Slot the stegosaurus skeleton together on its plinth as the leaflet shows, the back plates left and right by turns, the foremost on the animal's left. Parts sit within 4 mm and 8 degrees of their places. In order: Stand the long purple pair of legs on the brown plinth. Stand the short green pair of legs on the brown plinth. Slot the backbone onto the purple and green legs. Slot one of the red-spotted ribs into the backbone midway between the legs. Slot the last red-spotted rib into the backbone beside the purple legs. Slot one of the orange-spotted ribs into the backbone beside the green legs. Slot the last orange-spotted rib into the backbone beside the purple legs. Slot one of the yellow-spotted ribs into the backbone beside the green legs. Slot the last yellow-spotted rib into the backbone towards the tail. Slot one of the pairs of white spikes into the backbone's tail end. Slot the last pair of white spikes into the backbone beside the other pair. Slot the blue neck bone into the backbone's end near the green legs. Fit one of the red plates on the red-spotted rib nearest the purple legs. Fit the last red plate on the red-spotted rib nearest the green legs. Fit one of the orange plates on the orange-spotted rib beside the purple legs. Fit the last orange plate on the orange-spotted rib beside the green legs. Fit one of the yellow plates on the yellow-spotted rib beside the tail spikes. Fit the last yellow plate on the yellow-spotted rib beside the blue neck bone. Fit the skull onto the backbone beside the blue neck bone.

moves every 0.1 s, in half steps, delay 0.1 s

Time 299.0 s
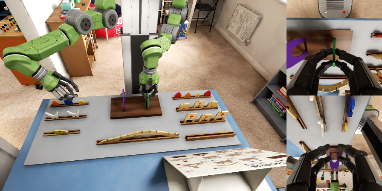C548 R419639374557582506489500599017t518484646i518516646m482516646r482484646e428576433 L512644383500600500600500509000t518507646i518491646m482492646r482507646e541596453

hold
R508498498e504508498 L504502503t500480489i500529483m500530482r500472483
R518496495501500502500 L504500503t500493497i500511496m500511496r500489496
R537496488500500504500 L504498503t500501500i500499500m500499500r500501500
R554494479498500510500 Lt500501500m500499500
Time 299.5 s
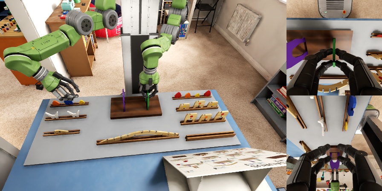C548 R421639374557582506489500599017t518484646i518516646m482516646r482484646e429577433 L512644383500600500600500509000t518507646i518491646m482492647r482508646e541596454

R576494469498500514500 Lt500501499i500499499m500499499r500501499
R592494464498500517500 L502496504t500502499i500499499m500499499r500501499
R599494460498500517500 L503486501t500505500i500495500m500495500r500505500
R602494458498500517500 L504474500500496500500t500506500i500495500m500495500r500506500
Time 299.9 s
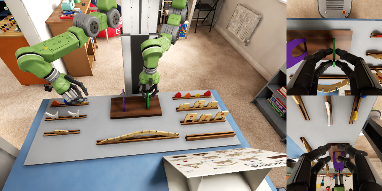C548 R435638368548587506489500599017t518484646i518516646m482516646r482484646e437580434 L512644383500600500600500509005t518510646i518489646m482489647r482510646e541596454

R602494458496500518500 L510466497500492500500t500504500m500496500r500504500
R603496460496500518500 L518466495500486500500t500503500r500503500
R602494458498502519500 L528468490500478500500t500502500m500498500r500502500
R604494457498502519500 L535472484500472500500i500499500
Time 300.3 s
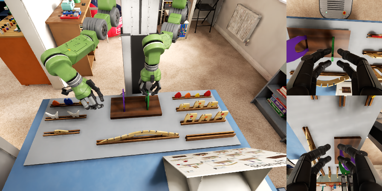C548 R455638359536593504489500599017t518484646i518516646m482516646r482484646e447583432 L514638383500600500599500514015t518515646i518484646m482485647r482515646e541593453

R603496456496500518500 L542478481500466500500
R604500457496500518500 L544484481500464500500
R602500458496500518500 L546488481500462500500
R602502458496500518500 L546490481498462501500
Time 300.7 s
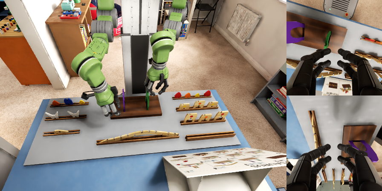C548 R476637349523597503489499599017t518484646i518516646m482516646r482484646e457582424 L522633379500600500593500537017t518517646i518483646m482483647r482517646e543589451

R602504458496500518500 L546494481500462500500
R600506459498500517500 L544498481500464500500
R594510460498500517500 L544498480500464500500
R583514464497500515500 L544502480499462498500
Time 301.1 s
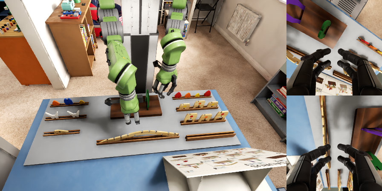C548 R500639339509600502489499599017t518484646i518516646m482516646r482484646e474576411 L532632374499600500578500563018t518517646i518483646m482483647r482517646e547586447

R565518473497500511500 L544502480499462498500
R544520484497500508500 L543504482500462500500
R521522493 L543504482498464501500
R508518498 L542506481499464498500
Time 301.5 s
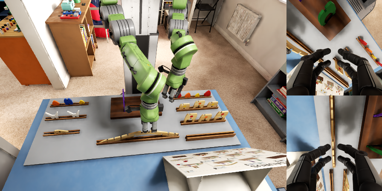C548 R511643334501600501489499599017t518484646i518516646m482516646r482484646e482572405 L540633369500600501561500579018t518517646i518483646m482483647r482517646e549585445

R500512500 L542506481499462498500
L542508481500462500500
L544508480498462501500
R497498504 L544510480497464499500
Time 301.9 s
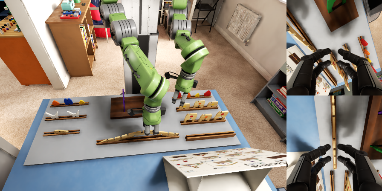C548 R513646333500600500489500599017t518484646i518516646m482516646r482484646e483573404 L549635365500600501537500593018t518517646i518483646m482483647r482517646e552584441

L544512481499464498500
L543514482500462500500
L540516482500464500500
L538518482499468498500
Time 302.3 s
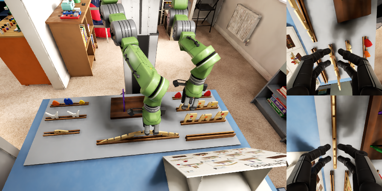C548 R513645333501600500489500599017t518484646i518516646m482516646r482484646e483573404 L558637360499600500511500599018t518517646i518483646m482483647r482517646e555583437

L529520487499474498500
L522522491497480499500
L512522496497488499500
L504518500
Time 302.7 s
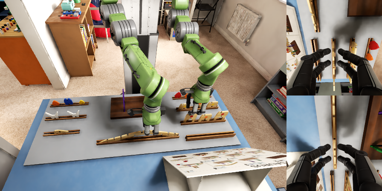C548 R513646333501600500489500599017t518484646i518516646m482516646r482484646e483573404 L565642357500600500492500600018t518517646i518483646m482483647r482517646e558584434

L501508502500498500500
hold
L498498501
Re501508497 Le499510498
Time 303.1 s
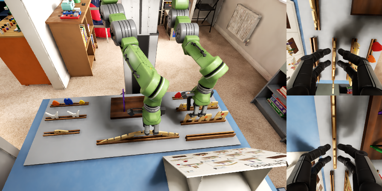C548 R513646333501600500489500599017t518484646i518516646m482516646r482484646e483573404 L566645357500600500489500599018t518517646i518483646m482483647r482517646e558585434

hold
hold
hold
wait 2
R497498504 L497498504
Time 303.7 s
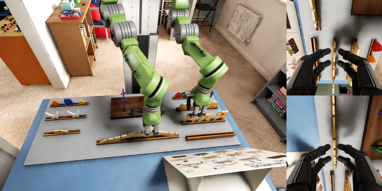C548 R513646333501600500489500599017t518484646i518516646m482516646r482484646e482574405 L566645357500600500489500599018t518517646i518483646m482483647r482517646e558585434

R496498505
hold
L496498502
hold
hold
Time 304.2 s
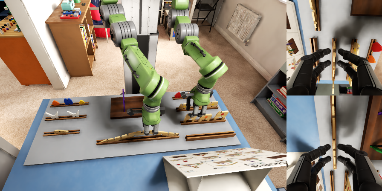C548 R512646333501600500489500599017t518484646i518516646m482516646r482484646e482574405 L566645357500600500489500599018t518517646i518483646m482483647r482517646e558585434

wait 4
L499498503
hold
hold
R499510503 L499506503
R500522504498500501500 L502516504
R500534504 L502522504
R499534503t500502500i500498500m500498500r500502500 L501524502t500498500i500502500m500503500r500498500
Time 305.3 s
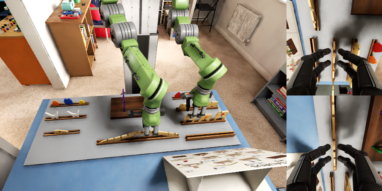C548 R512649334500600500489500599017t518484646i518516646m482516646r482484646e482575405 L566647357500600500489500599018t518517646i518483646m482483647r482517646e558586434

R497528504t500504500i500496500m500496500r500504500 L498518501t500496500i500504500m500505500r500496500
R497516504 L496512502t500496500i500504500m500505500r500496500
R497508504t500504500i500495500m500495500r500505500 L497504504t500496500i500505500m500505500r500496500
Rt500504500i500495500m500495500r500505500 Lt500496500i500505500m500505500r500495500
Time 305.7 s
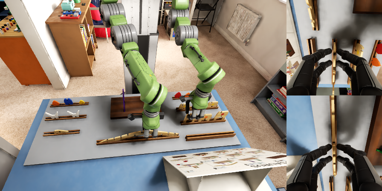C548 R512654334500600500489500599010t518487646i518513646m482513646r482487646e483577404 L566651357500600500489500599011t518513646i518486646m482488647r482513646e558588434

Rt500504500 Lt500496500i500505500m500505500
Rt500504500i500495500m500495500r500505500 Lt500496500i500505500m500506500r500495500
Rt500503498i500494497m500494497r500506497 Lt501500500i500501500m500502499r500499500
R497496504t500513493i500479489m500479489r500521489 L500496500t500491495i500515493m500516492r500485493
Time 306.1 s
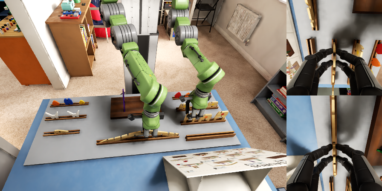C548 R512654334500600500489500599003t518491647i518510647m482510647r482490647e483577404 L566651357500600500489500599004t518510647i518490647m482491648r482510647e558588434

R497488504t500522486i500467478m500467478r500533478 L499486503t500481489i500528483m500529482r500471483
R497476504t500525485i500464476m500464476r500536475 L499474503t500474484i500536475m500537474r500462474
R497464508i500465476m500465476 L497464506499504498500r500464475
R495456516 L495462507500508500500
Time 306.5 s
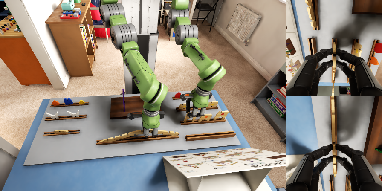C548 R512652334500600500489500599000t518492645i518508645m482508645r482492645e483577405 L566648357500600500489500599000t519508645i518492646m482493646r482508646e558587434

R490450532m500466477 L491462514500516500500r500465476
R482446548r500535477 L490466519500524500500e496502509
R475444569502500499500 L485468523500530500500
R468444586 L482472525500534500500
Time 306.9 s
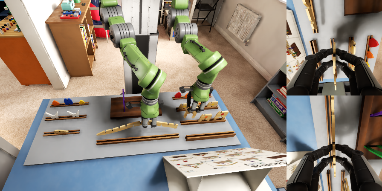C548 R510641340500600499489501599000t518492645i518508645m482508645r482492645e480579411 L564640359500600500503500600000t519508645i518492646m482493646r482508646e557585436

R465448597504500498500 L481474528500536500500
R465448602 L481474528500538500500
R465454602504500498500 L481476528502538499500
R467462601504500498500 L482478527502538499500
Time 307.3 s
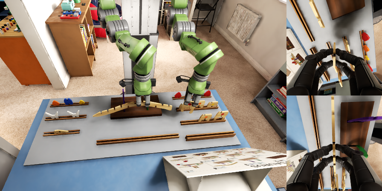C548 R503630360502600499489501599000t518492645i518508645m482508645r482492645e473582428 L561635365500600499529501596000t519508645i518492646m482493646r482508646e556586441

R466472592504500498500 L482480527500538500500
R471482583e474512563 L482482527500538500500
R479496563502500499500 L482482527500536500500
R485508544 L484484526503536501500
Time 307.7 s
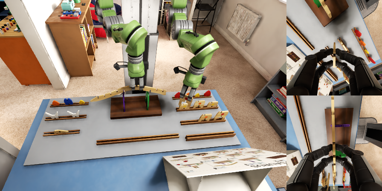C548 R497625378504600499489501599000t518492645i518508645m482508645r482492645e466584445 L557631370500600499553501585000t519508645i518492646m482493646r482508646e554586445

R491516525 L483482524503538501500
R495522512503500501500 L482486525502538499500
R500516504 L482486527500538500500
L483486529500538500500
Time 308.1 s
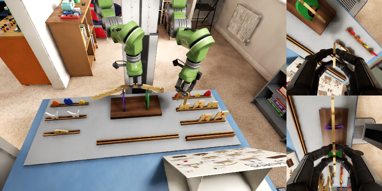C548 R495629382504600500489500599000t518492645i518508645m482508645r482492645e464587450 L553628375500600500574500567000t519508645i518492646m482493646r482508646e553586449

L483488529500536500500
L482490527500536500500
L482490527501538502500
L482492527502538499500
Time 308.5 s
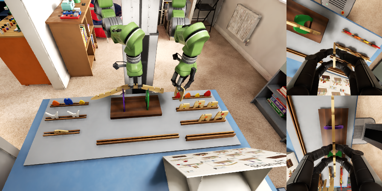C548 R496629382504600501489500599000t518492645i518508645m482508645r482492645e464587450 L550626380500600499589500545000t519508645i518492646m482493646r482508646e552586454

L482494527502536499500
L483498524500534500500
L486498521501530502500
L489500517500524500500
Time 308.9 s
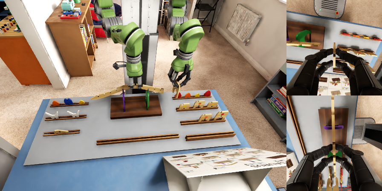C548 R496629382504600501489500599000t518492645i518508645m482508645r482492645e464587450 L547625385500600499598500521000t519508645i518492646m482493646r482508646e551587458

L493500513500516500500
L496500509
Lt499477486
L499500503500502500500
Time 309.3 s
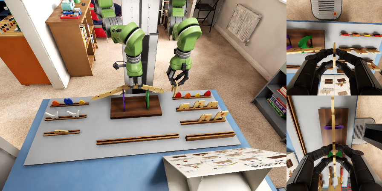C548 R496629382504600501489500599000t518492645i518508645m482508645r482492645e464587450 L545625387500600500599500511000t519508645i518492646m482493646r482508646e551588460

hold
L499498503500500500500
L499498503
hold
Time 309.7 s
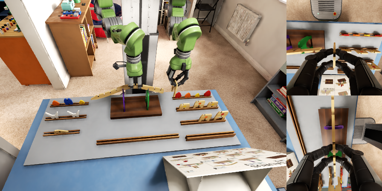C548 R496629382504600501489500599000t518492645i518508645m482508645r482492645e464587450 L545625387500600500599500511000t518508645i518492646m482493646r482508646e551588460

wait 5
R500500500
hold
hold
hold
